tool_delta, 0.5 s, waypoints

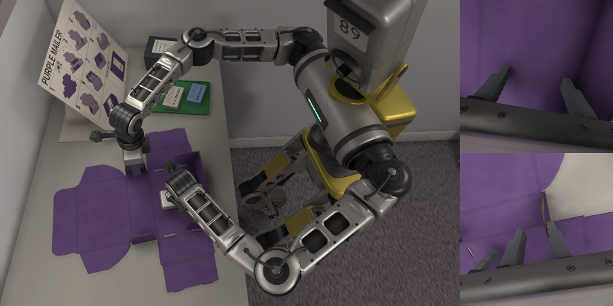R -205 803 465, -5 100 -1, -24 0 97, 33. L -68 876 374, -4 98 17, 97 0 24, 80. Base. Camera 892, 7 84 54, 100 -8 0

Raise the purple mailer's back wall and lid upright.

R517531532500512499497 L497500514500500500500 B500500500
